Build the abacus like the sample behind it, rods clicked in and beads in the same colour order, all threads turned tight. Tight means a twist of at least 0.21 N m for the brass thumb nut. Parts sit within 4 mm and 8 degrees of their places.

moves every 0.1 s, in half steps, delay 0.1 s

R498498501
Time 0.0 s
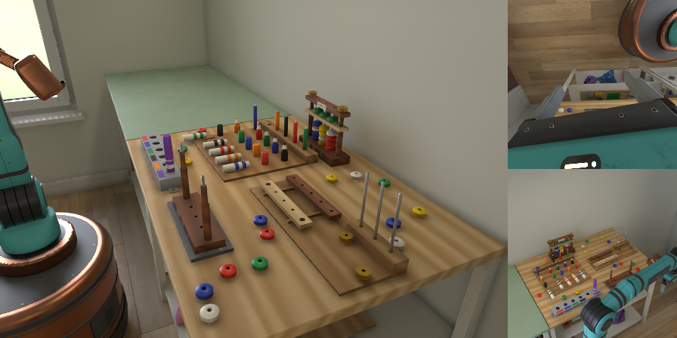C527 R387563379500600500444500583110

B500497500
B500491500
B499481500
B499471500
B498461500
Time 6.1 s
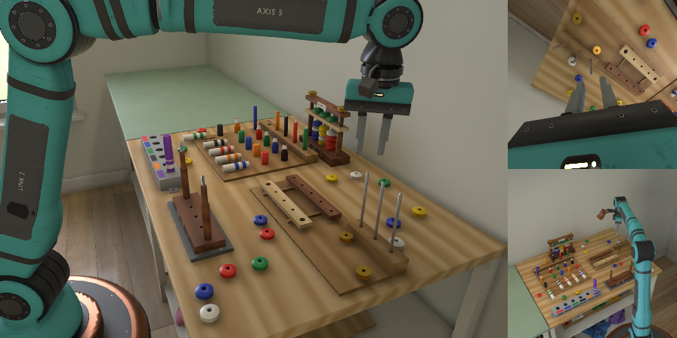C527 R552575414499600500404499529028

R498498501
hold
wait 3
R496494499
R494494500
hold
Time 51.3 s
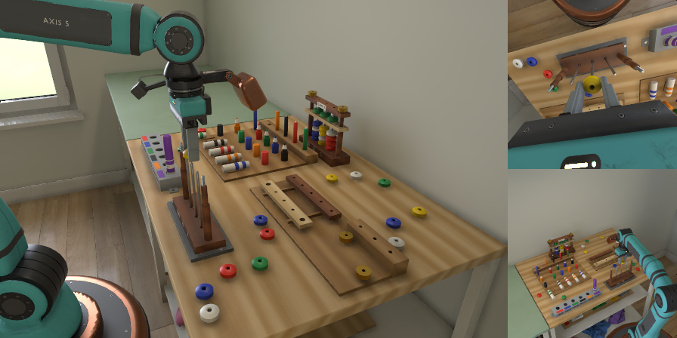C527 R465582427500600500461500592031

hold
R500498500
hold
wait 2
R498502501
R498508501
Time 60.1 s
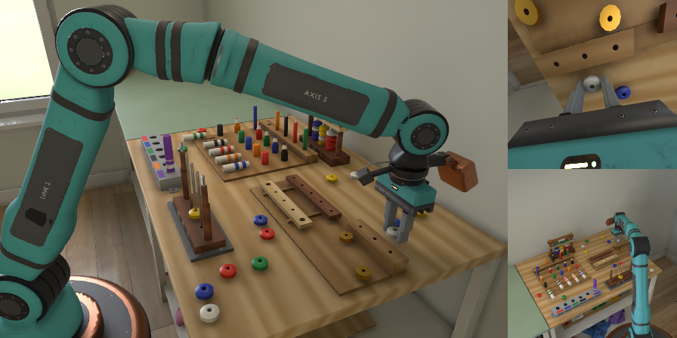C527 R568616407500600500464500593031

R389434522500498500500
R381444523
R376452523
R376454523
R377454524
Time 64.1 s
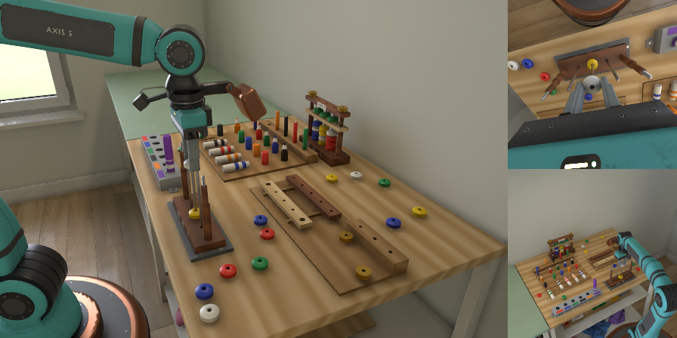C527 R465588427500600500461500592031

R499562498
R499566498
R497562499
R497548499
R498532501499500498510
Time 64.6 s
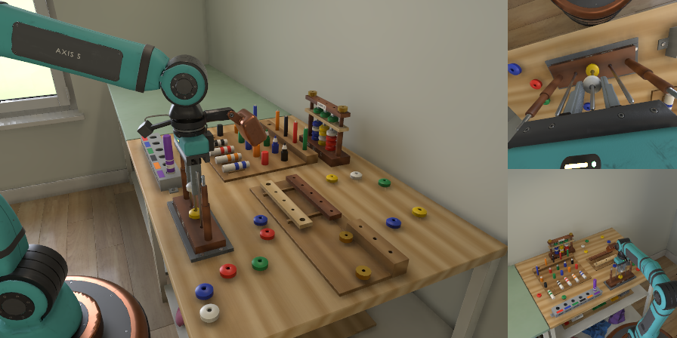C527 R465602427499600500461500592031

R498516501499500498507
hold
hold
R499498498
hold
hold
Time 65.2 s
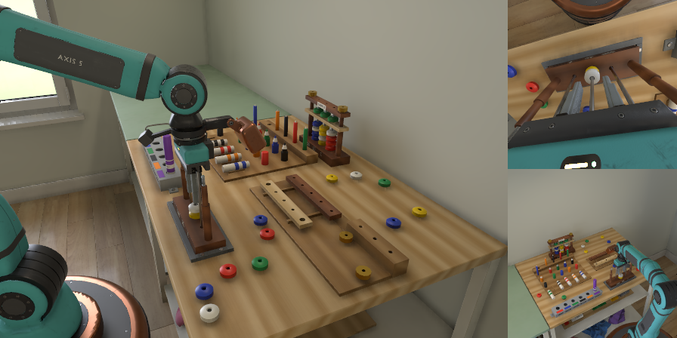C527 R465605427500600500461500592038

hold
R497486499
R498468501
R498438501
R500416500
R503406503500502500500
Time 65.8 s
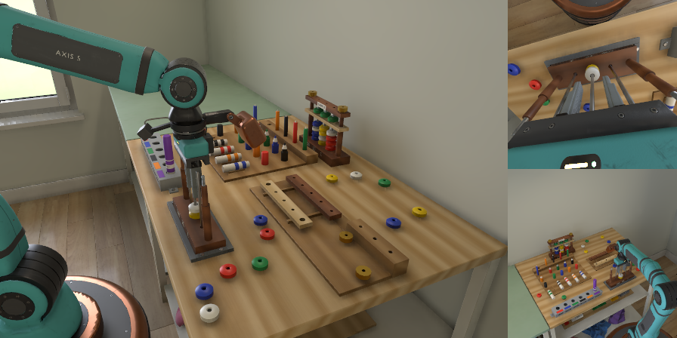C527 R465601427500600500461500592038

R513410508500504500500
R541436526501512502500
R570466541501518502500
R591496555500524500500
R600514560500526500500
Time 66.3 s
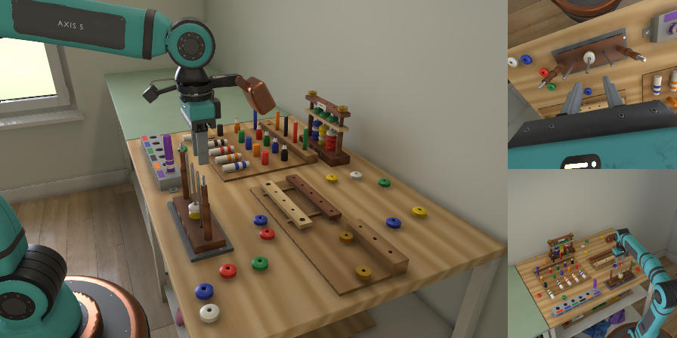C527 R472584431500600500467500594038

R602522561502526499500
R603524563502526499508
R603524563502526499500
R603524563499528498500
R602524561499528498500
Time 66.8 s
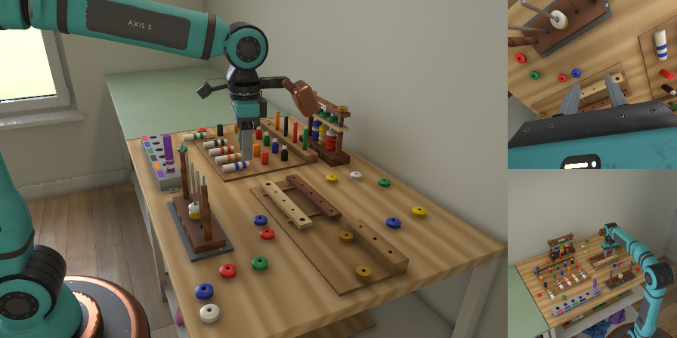C527 R495588445499600500487500599046

R600524562499528498500
R601524564502526499500
R603524563502526499500
R603524563500526500500
R602526561499526498500
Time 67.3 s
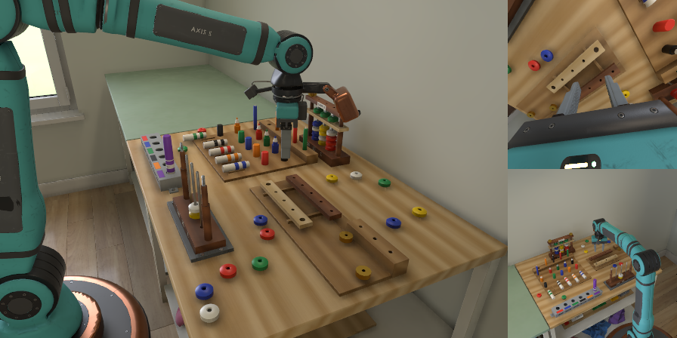C527 R519595459499600500508500600046

R600530562499526498500
R598536561501526497500
R590548557502524499500
R581556550500522500500
R559562536500516500500
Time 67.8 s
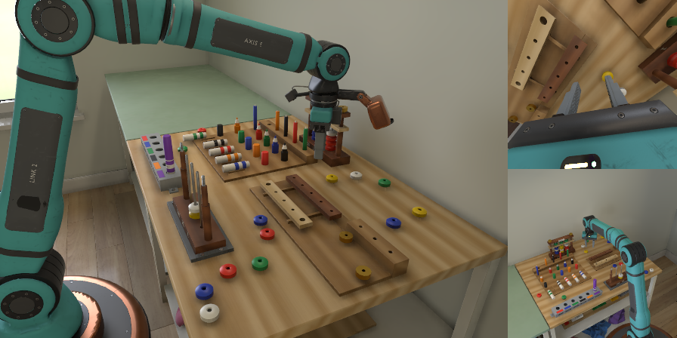C527 R542602473500600500529500596046

R537560525499510498500
R515546512
R504530505
hold
hold
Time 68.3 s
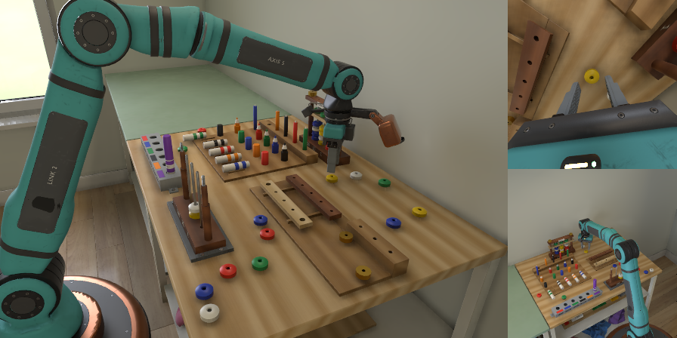C527 R550615478500600500536500593046

hold
hold
hold
R497508497
R498520494
R499532496
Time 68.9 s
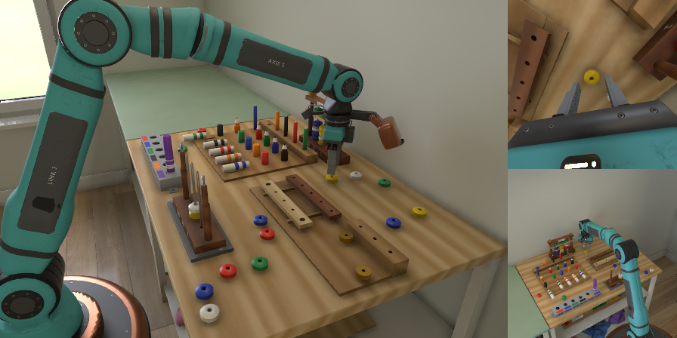C527 R550616478500600500536500593046

R499534498
R498530501
R498524501
R498516501
R496508501
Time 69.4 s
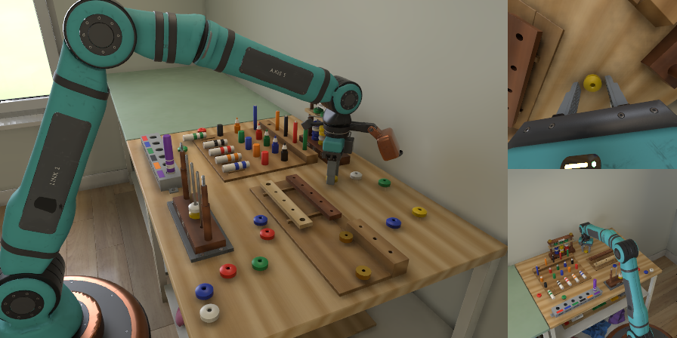C527 R551624478500600500536500593046

hold
hold
R498498501500500500460
R500498500500500500460
R497498499500500500462
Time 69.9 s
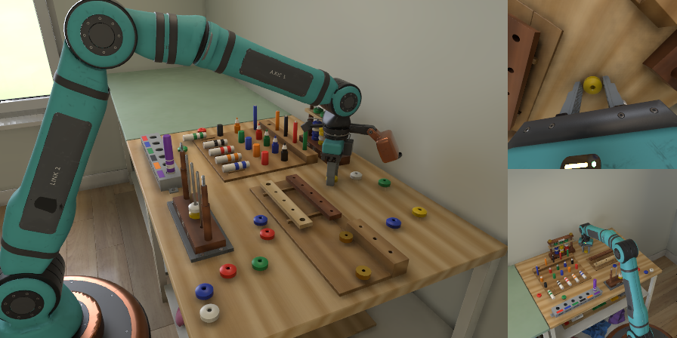C527 R550625478500600500536500593031

hold
hold
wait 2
R498484501
R496470499
R482444491500496500500
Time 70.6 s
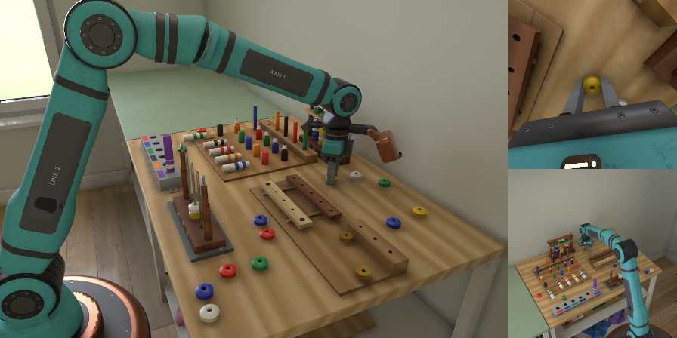C527 R550624478500600500536500593031

R464426481500492500500
R441418466500486500500
R423420455500482500500
R411430447500478500500
R404438445500476500500
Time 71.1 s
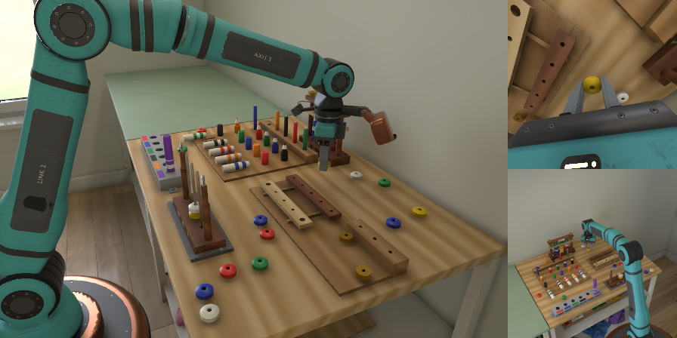C527 R542610472500600500529500596031

R402444444500474500500
R400448444500474500500
R399452442500474500500
R398452441500476500500
R398452441500476500500
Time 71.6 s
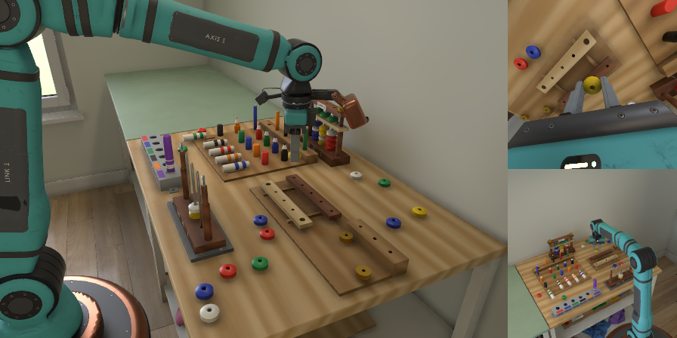C527 R520598460500600500509500600031

R398452441498476501500
R398454441498474501500
R398454441499474503500
R399452442501474502500
R399452442500474500500
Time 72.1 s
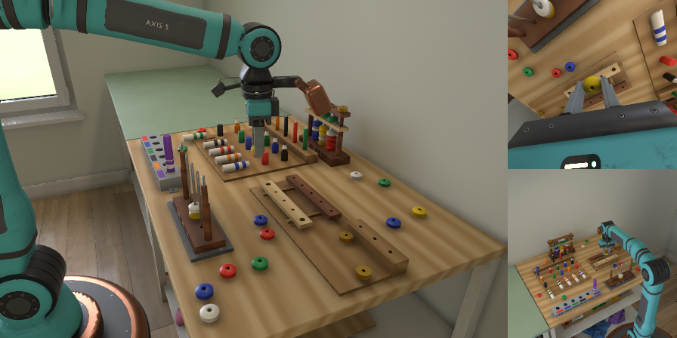C527 R497588446500600500489500599031

R398454441500474500500
R398454441500476500500
R401464442498476501500
R409476447498478501500
R428502460498482501500
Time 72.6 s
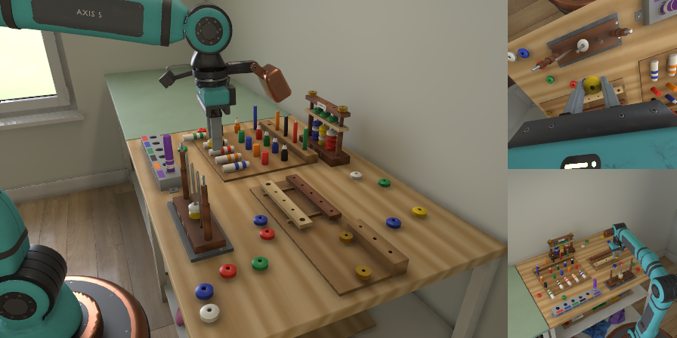C527 R475578433501600501470500595031

R452524472501488502500
R476532485
R489528493500498500500
hold
hold
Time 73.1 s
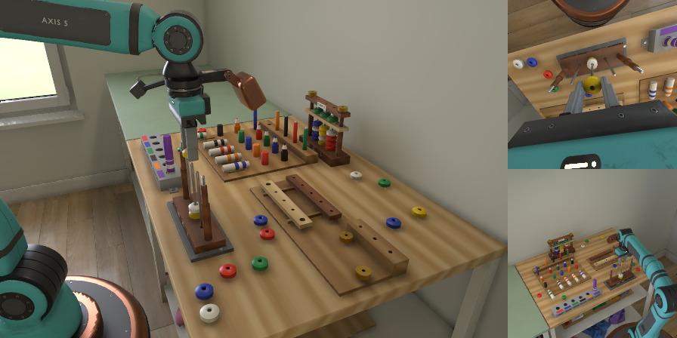C527 R465582427500600500461500592031

hold
R500504500
R500510500
R499514498
R499512498
